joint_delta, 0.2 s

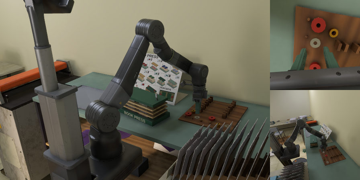R joints 16 48 76 0 55 59, 578 -220 59, 0 0 -100, 97 26 0, 40. Torso joints 477. Base. Camera -685 -765 760, 73 56 -39, 59 -81 -7

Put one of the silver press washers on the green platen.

R500510501499487500500 B500500500
